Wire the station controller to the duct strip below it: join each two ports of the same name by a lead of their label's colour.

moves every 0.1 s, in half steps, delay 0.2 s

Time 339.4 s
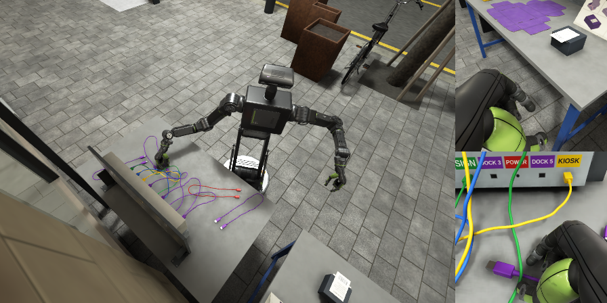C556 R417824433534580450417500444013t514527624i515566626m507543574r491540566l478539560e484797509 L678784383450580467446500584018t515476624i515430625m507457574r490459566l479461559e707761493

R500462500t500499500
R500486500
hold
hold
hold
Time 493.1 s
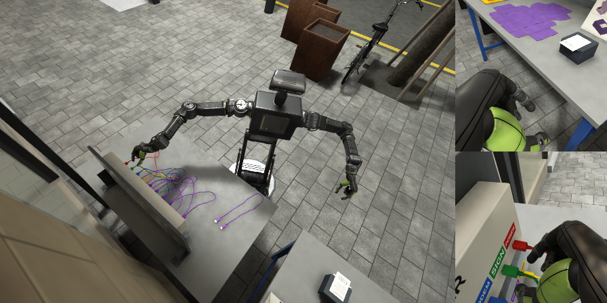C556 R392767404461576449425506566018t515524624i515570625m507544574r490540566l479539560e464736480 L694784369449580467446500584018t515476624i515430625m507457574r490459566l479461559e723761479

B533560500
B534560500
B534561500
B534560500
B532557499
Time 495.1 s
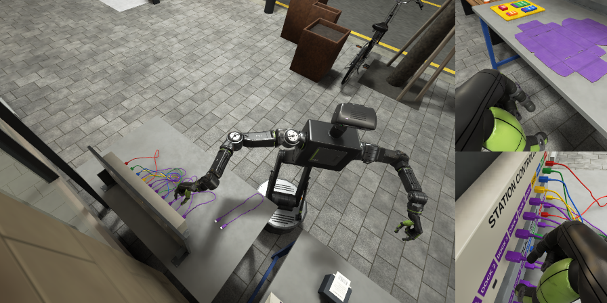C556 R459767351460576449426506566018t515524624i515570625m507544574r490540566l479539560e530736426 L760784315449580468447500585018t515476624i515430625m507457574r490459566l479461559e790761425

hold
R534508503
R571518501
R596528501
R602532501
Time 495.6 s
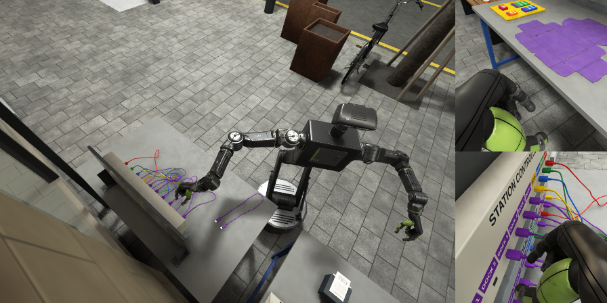C556 R463768350460576449425506566018t515524624i515570625m507544574r490540566l479539560e530736429 L760784315449580468447500585018t515476624i515430625m507457574r490459566l479461559e790761425

R604538501502504499500
R603544499504506499500
R598548496504508499500
R596552494504512499500
R593560493506514498500
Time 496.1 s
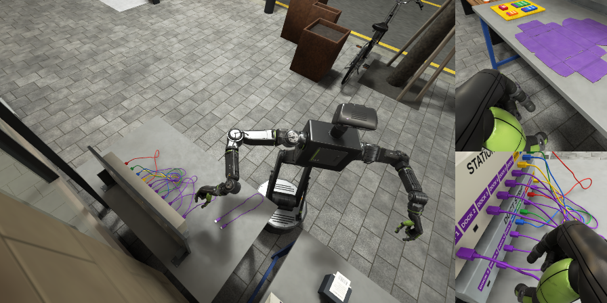C556 R490778350458576451427505569018t515524624i515570625m507544574r490540566l479539560e530738430 L760784315449580468447500585018t515476624i515430625m507457574r490459566l479461559e790761425

R587566493506512498500e509534450
R576572491504512499500e513540449
R565576488504512499500e520562453
R549588489506512498500e530586459
R532592487504512499500e537590467
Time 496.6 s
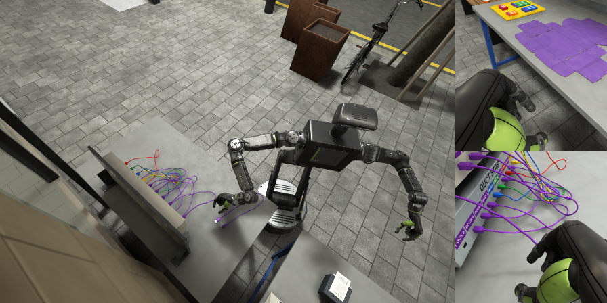C556 R510794348454578458435503576018t515524624i515570625m507544574r490540566l479539560e532745420 L760784315449580468447500585018t515476624i515430625m507457574r490459566l479461559e790761425

R514582490502510499500e535574476
R500564492502506499500e525548485
R497536497
R498512501
hold
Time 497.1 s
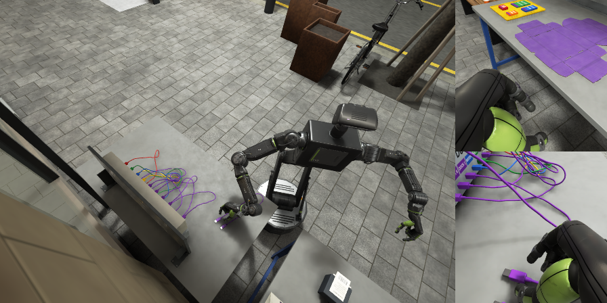C556 R517817345451580466443500582018t515524624i515570625m507544574r490540566l479539560e541766412 L760784315449580468447500585018t515476624i515430625m507457574r490459566l479461559e790761425

hold
R500498500
Rt500503500i500496500
R488506503t501507499i501495499l500500499
R477514506t500503500i500498500l501500500
R481526507t501509498i501493498m500500499r500500499l500500499
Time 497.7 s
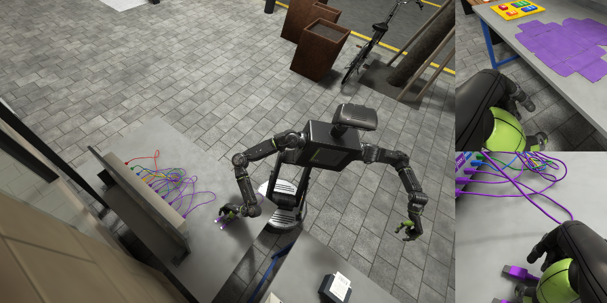C556 R517818345451580465442500582016t515525624i515568625m507544574r490540566l479539560e541766412 L760784315449580468447500585018t515476624i515430625m507457574r490459566l479461559e790761425

R491534505t500499501i499500501m499500500r499500500l500500501
R499532502t500508498i500494499m500500499r500500499l500500499
R501520502t499496501i499503501m500500501r500500501l500500501
R502510501
Rt499494501
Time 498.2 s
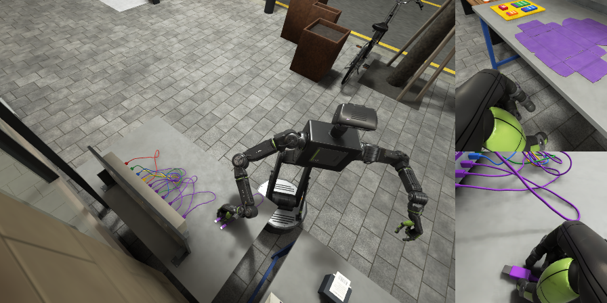C556 R514825346451580465442500582006t515532624i516563625m506544573r490540565l479539559e542768412 L760784315449580468447500585018t515476624i515430625m507457574r490459566l479461559e790761425

Rt499494501i499503501
Rt499495501i499503501
Rt499502501i500499501
Rt499505500i500497500
Rt499506500i500496500
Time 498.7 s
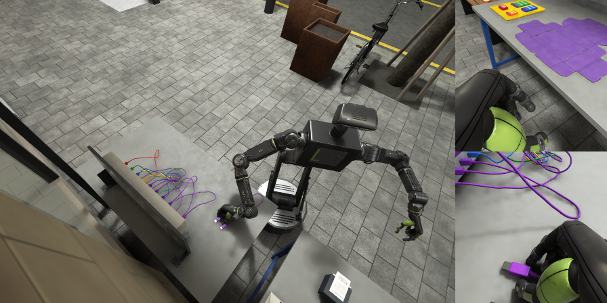C556 R514825346450580465442500582011t516528624i515564625m507544574r490540566l478539560e542768412 L760784315449580468447500585018t515476624i515430625m507457574r490459566l479461559e790761425

R498504501t499507500i500494500
hold
Rt499502499i500499499
Rt500512496i502489496m500500499r500500498l500500498
Rt501523490i504478490m500500497r500500497l501500497
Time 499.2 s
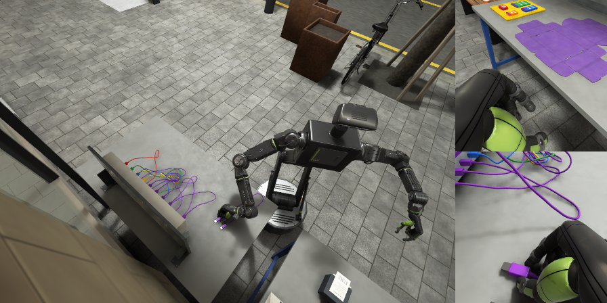C556 R514825346450580465442500582004t516533626i515561626m507544574r490540566l478539560e542768412 L760784315449580468447500585018t515476624i515430625m507457574r490459566l479461559e790761425

Rt502531485i505471486
Rt502530486m500500497r500500497l501501497
Rt502529487m500500497r500500497
Ri504471486m500500497l501500497
Rm500500497r500500497l500500498
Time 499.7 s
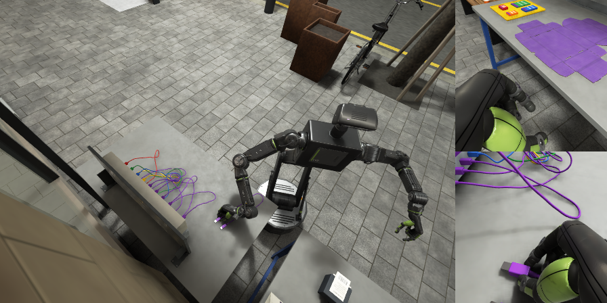C556 R514825346451580465442500582001t517536624i517560625m507544571r490540563l479539556e542768412 L760784315449580468447500585018t515476624i515430625m507457574r490459566l479461559e790761425

hold
R500500500m500500497r500501497l500500498
R500494500
R501486502m500500497r500501498l500501498
R499470502t502522491i503477490m500500497r500501498
R498456501t502514495i501485494
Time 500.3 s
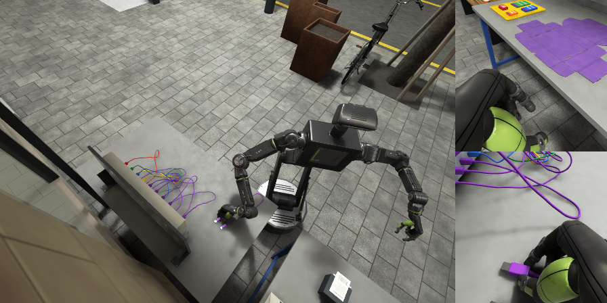C556 R514825346451580465442500582001t516536624i517560625m507544566r490541558l479539553e542768412 L760784315449580468447500585018t515476624i515430625m507457574r490459566l479461559e790761425

R498448501t502512496i501487496m500501498l500501499
R501450502r499501499
R501466502l500501499
hold
hold
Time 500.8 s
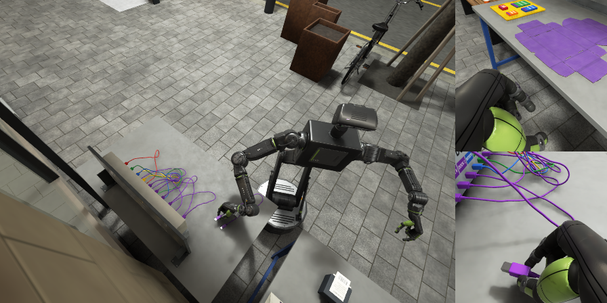C556 R514814346451580465442500582003t516535624i515561625m507545563r490542556l478541551e540764414 L760784315449580468447500585018t515476624i515430625m507457574r490459566l479461559e790761425

hold
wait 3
R498500501
hold
hold
R501498502
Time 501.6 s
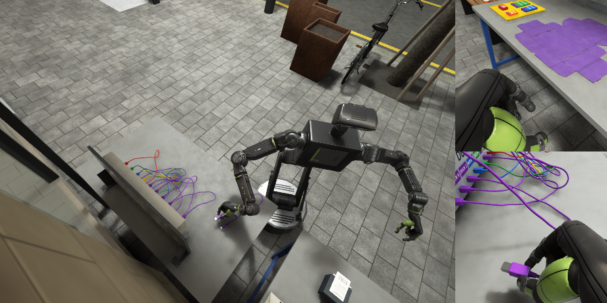C556 R514813346451580465442500582003t516535624i515561625m507545563r490542556l478542551e540764414 L760784315449580468447500585018t515476624i515430625m507457574r490459566l479461559e790761425

R498498499
R474498482500492500500
R446496463500484500500
R422496457501480502500t501514495i503484494r500501500
R406496459501476502500t501517494i503481493
R395498473498474501500t502520492i504479491
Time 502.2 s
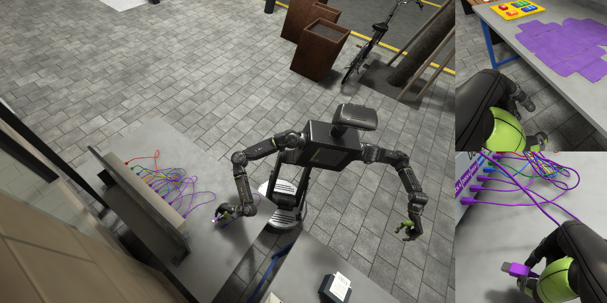C556 R507813340453580462437500577003t516535624i515561625m507545563r490542556l478542551e540763412 L760784315449580468447500585018t515476624i515430625m507457574r490459566l479461559e790761425

R392498490498476501500t502524491i504476490
R396500506498482501500t503526489i505474488
R402500514t503529487i503471485
R420500512501496502500t505528487e499490490
R441502504i504471486
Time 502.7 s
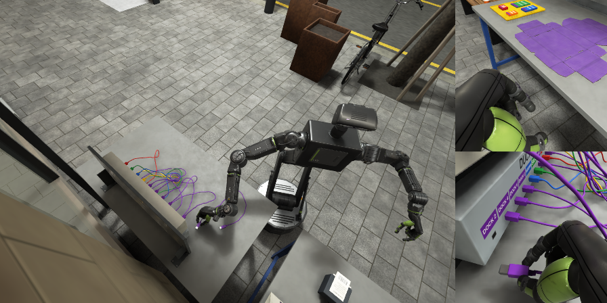C556 R480814336461580454423500564002t515536624i518560625m507545563r490543556l478542551e538760413 L760784315449580468447500585018t515476624i515430625m507457574r490459566l479461559e790761425

R467500501t506529487
hold
R501496502498500501500t505526489i505474488
Rt503519493i503481493r500500499
Rt501513496i502487496
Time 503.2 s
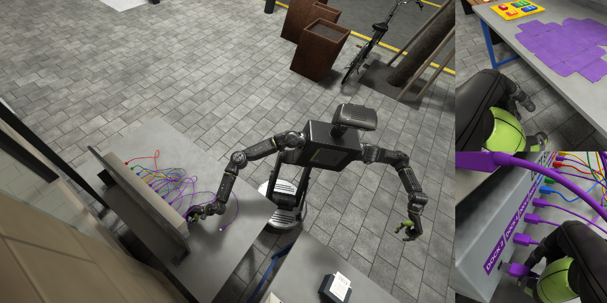C556 R469814337461580454422499563002t517535624i516560625m507545563r490543556l478542551e538759410 L760784315449580468447500585018t515476624i515430625m507457574r490459566l479461559e790761425

hold
hold
hold
hold
hold
